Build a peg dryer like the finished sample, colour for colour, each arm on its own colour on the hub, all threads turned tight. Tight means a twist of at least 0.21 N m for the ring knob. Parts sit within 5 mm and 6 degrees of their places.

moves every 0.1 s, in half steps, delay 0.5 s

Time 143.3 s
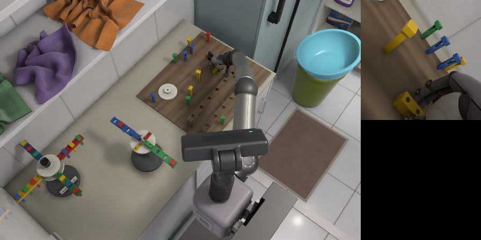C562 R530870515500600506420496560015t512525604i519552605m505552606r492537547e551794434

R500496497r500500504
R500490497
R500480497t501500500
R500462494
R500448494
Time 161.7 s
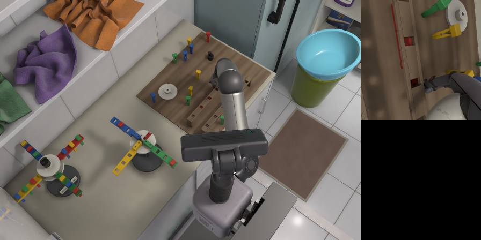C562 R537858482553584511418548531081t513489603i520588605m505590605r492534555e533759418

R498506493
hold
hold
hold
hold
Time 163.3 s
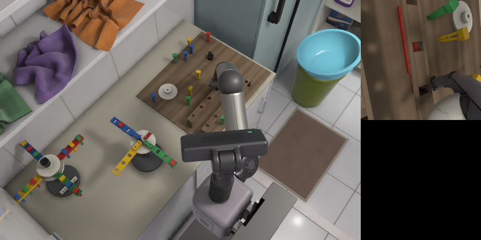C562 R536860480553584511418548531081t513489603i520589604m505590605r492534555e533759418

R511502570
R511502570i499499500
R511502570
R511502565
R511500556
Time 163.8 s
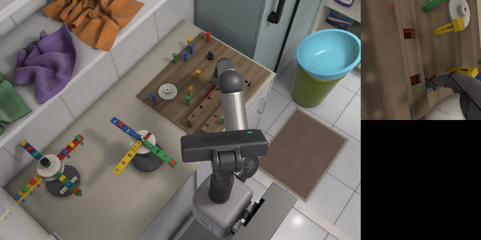C562 R538860487553584511418548531081t513489603i521591604m505590605r492534555e534764422

R507500539i500501500
hold
hold
hold
hold
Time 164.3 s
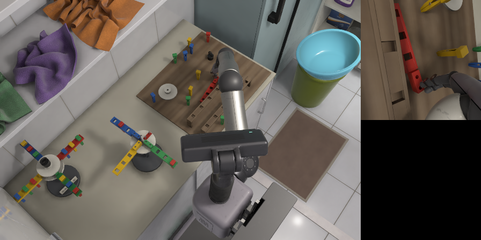C562 R539860501553584511417547531081t513489603i520589604m505590605r492534555e535775428

hold
R499500510
R499500518
hold
R499500510
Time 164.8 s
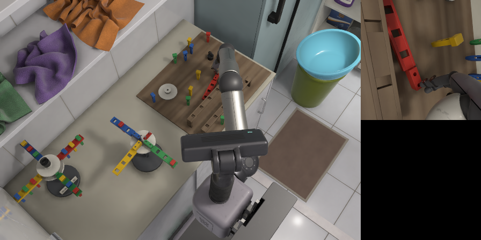C562 R540860505553584511418548531081t513489603i520589604m505590605r492534555e535777429

R499494504
R500486500
R500470500
R499458499
R500462497
hold
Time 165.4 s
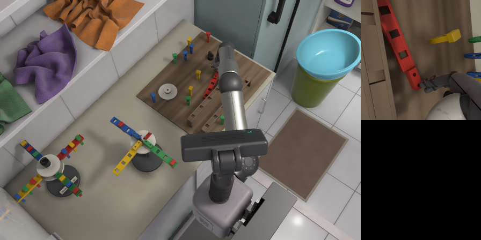C562 R540860507553584511418548531081t513489603i520589604m505590605r492534555e535780431

R500488497
hold
hold
hold
R476480494496508531500t500514501i500492501m500491500
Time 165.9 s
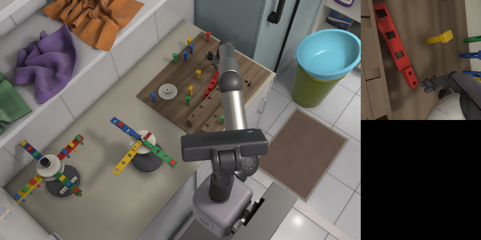C562 R540855507553584511418548531081t513489603i520589604m505590605r492534555e535777430

R456470489490514561500t500517501i500488501m500488500
R444488487487520591500t499516501i500487501m500488500e592514506
R451520488487520597500t499514500i500489500m500488500
R467552491490516575500t500514500i500489500m500488500
R483566495t500512500i500489500m500488500
R493552496t500504500i500489500m500488500
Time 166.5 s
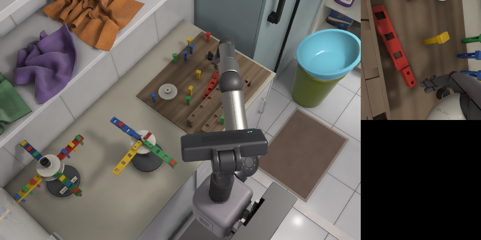C562 R539854507548587509416543532076t513496604i520584605m505585605r492534555e539776429

Rt500502500i500495500m500495500
Rt500502500i500495500m500495500
R500504497t501506499i500497499m500498499
Rt500501500i500498500m500498500
Rt500506499i500495499m500496499r500500499
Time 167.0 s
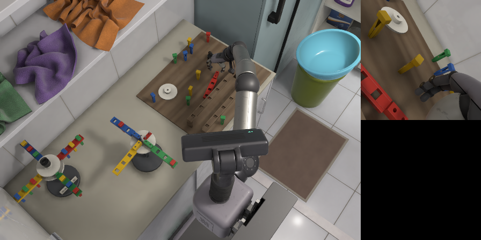C562 R530860505502600500408502539036t513517604i520566606m505566605r492534555e552785432

R500500497t500499500i501500500m500500501r499500500
R500514497t500498500i500501500r500500501
R501530499501502501500r500500501
R501538499
R501534499t500503500i500496500m500495499
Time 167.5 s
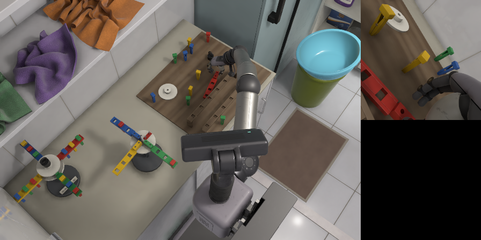C562 R529863505500600500408500540027t513520604i520560605m505560605r492534555e552786432

R499524499m500494499
R499514499t500504500i500495500
Rt500503500i500495500m500495500
Rt500503500i500496500m500496500
Rt500503500i500495500m500496500
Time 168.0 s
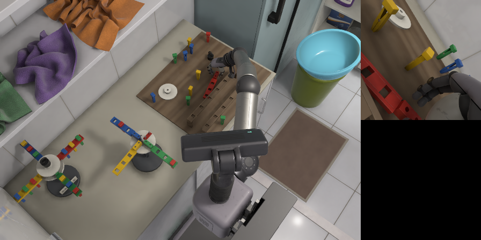C562 R530867505500600500409500541028t513519604i520560605m505560606r492534556e553789433

Rt500503500i500495500m500495500
Rt500498500i500495500m500501500
Rt500504499i500498499m500498499
Rt501515496i499495498m500494497r500500498
Rt502525491i498491496m499489495e510506501
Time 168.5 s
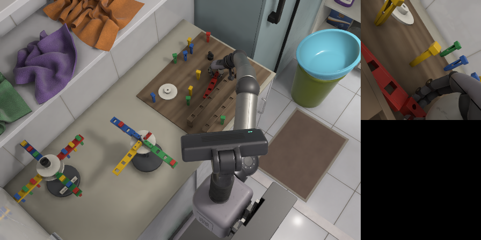C562 R530870505500600500409500541015t513524604i520552605m505552605r492534556e552791433

R498498496t503526489i498489495m499489494r500500497e527508497
Ri498487495m499487494e539514496
Rr500500498e542518495
Rt503524490i497487495r500500498e542522495
Rr500500498e539526496
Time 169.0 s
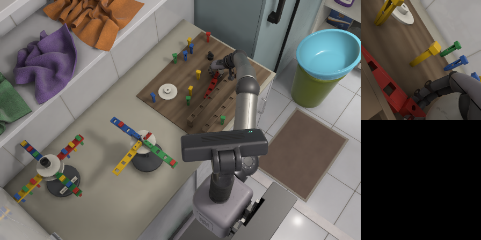C562 R530870505500600500409500541012t513525604i520549605m506550605r492534555e553791433

Re538528494
Rr500500498e534530496
Re531528493
Re527528495
Rr500501498e522532496
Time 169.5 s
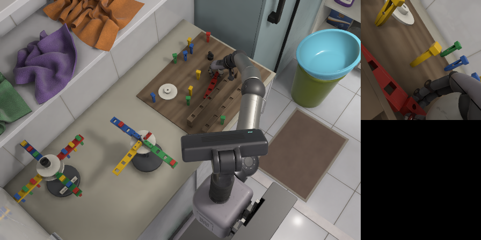C562 R529870505500600500409500541010t513527604i520549605m506549605r492534552e560794432

Re517530496
R501498499
Re508522497
Rr500501499e507520498
Re507520498
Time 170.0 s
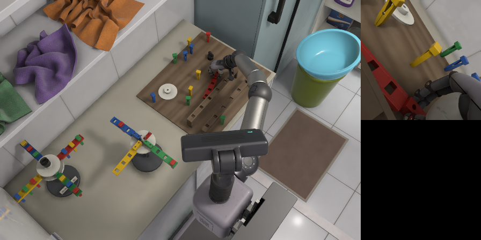C562 R529870505500600500409499541010t513526604i520549605m506549605r492534549e566799430

Re508520500
Re508520500
Re508520500
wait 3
Re489490503
Re480482506
Re473476508
Re466474510
Re466478510
